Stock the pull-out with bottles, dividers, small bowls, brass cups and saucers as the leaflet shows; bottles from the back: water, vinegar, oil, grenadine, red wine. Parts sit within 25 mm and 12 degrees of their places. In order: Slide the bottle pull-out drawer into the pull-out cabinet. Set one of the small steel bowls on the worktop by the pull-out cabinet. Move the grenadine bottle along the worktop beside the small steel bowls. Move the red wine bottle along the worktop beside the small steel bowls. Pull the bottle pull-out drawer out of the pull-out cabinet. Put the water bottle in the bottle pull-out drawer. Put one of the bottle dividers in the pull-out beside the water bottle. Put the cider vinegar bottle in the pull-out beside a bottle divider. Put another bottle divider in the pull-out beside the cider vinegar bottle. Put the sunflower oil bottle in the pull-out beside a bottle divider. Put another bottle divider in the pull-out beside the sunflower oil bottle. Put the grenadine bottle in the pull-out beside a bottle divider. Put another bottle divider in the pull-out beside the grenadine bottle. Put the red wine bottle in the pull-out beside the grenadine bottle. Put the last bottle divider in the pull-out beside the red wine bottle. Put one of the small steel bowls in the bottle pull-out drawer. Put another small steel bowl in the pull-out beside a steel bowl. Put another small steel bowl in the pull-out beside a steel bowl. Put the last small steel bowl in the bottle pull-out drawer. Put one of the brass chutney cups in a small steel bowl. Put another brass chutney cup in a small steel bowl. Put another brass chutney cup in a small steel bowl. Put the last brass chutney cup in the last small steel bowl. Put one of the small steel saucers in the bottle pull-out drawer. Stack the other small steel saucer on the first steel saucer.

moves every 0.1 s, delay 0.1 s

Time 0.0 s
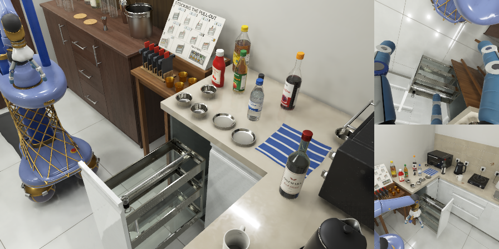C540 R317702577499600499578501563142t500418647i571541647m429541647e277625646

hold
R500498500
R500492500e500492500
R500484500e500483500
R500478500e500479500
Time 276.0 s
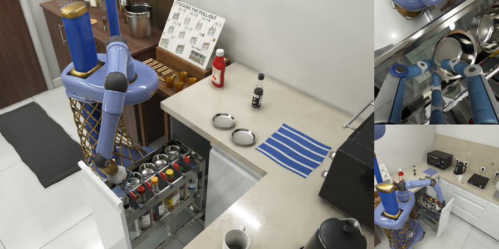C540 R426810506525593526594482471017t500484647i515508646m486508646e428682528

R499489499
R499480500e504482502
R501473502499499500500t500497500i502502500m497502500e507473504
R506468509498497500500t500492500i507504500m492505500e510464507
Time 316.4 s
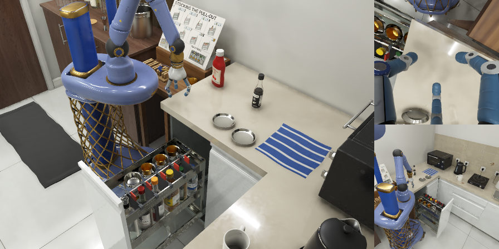C540 R488736596500600499577500564073t500455646i539522646m461522646e448606617

R518502553501497500500
R518504553e508507526
R518505553501499499500e509509527
R518507553e509511526
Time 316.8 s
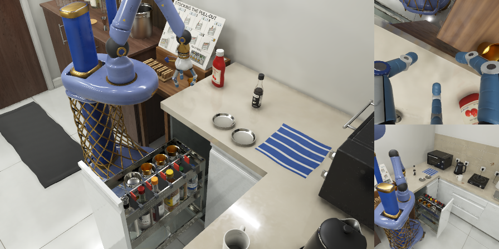C540 R496737619500600499574501568073t500455646i539522646m461522646e450608628

R518508552e510514526
R517509550501499500500e510515526
R514513542e512516523
R511518532e513516519
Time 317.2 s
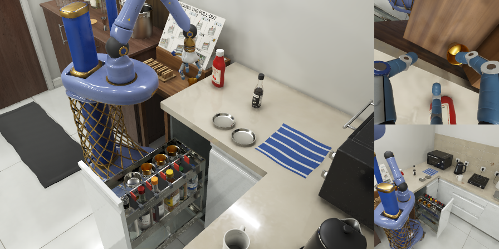C540 R504740642500600499573501569073t500455646i539522646m461522646e454614640

R508519519e513514513
R504516509e511510507
R501509503e506505502
Re502501500
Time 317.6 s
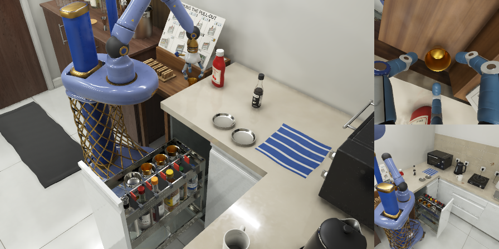C540 R508748652500600499573501569073t500455646i539522646m461522646e459620647

hold
hold
R501506499
R501512499t500503500i498499500m502499500
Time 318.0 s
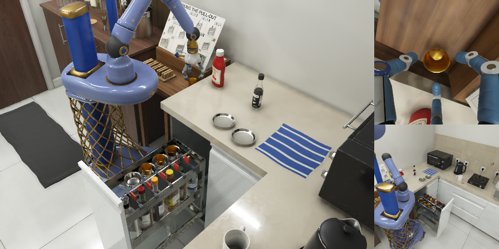C540 R508748652500600500573500569073t500455646i539522646m461522646e460621647

R501515499t500508500i493496500m507496500
R501516499t500512500i490495500m510494500
R500510499t500512500i490495500m510494500
R500503500t500504500i496498500m504498500
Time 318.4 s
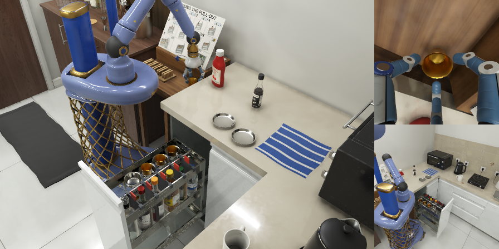C540 R508755652500600500573500569056t500465647i532518646m468518647e464625648

Rt500502499i496498499m504498499
R500500500t500504498i492496497m508496497
Rt500505498
Ri493496498m507496498
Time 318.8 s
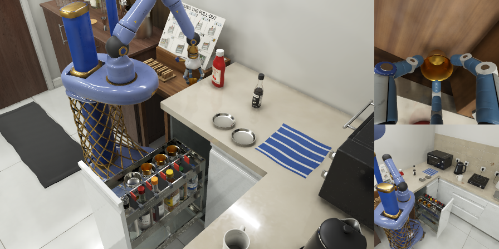C540 R508756652500600500573500569053t500466646i531517646m470517646e464625648

hold
hold
R500494500
R500487500
R500476500
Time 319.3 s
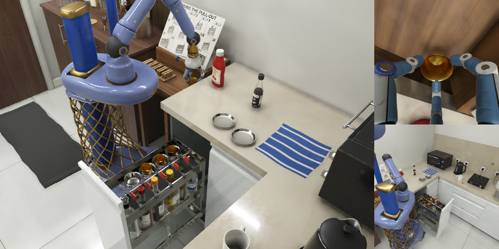C540 R508754652500600500573500569053t500466646i531517646m470517646e464624647

R500465499
R498459493
R497460485500501500500
R495469473e481483481
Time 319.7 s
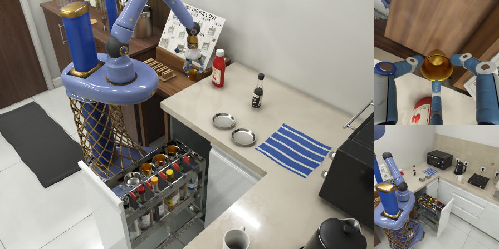C540 R508738650501600500573499569053t500466646i531517646m470517646e455616643

R494479461500502501500e486486480
R492487453
R491491447499502500500
R490493445499502500500
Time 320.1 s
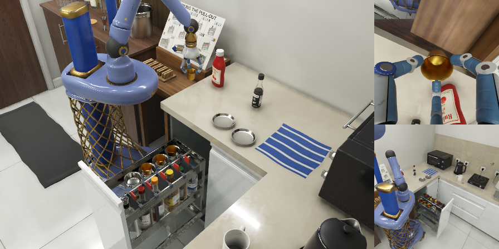C540 R504730629501600501575499566053t500466646i531517646m470517646e447608630

R490493445499502501500
R491493445499502501500
R490493446499503500500
R488495446499503500500
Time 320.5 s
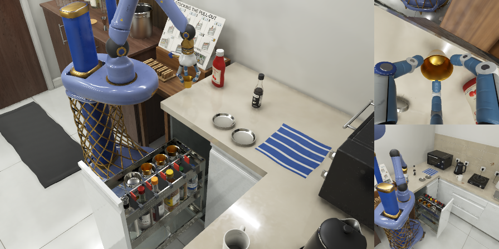C540 R500727608500600501577499564053t500466646i531517646m470517646e446606623

R485498447499503500500e500499486
R482502448499505500500e502500488
R479505449499506501500
R478506449499506501500
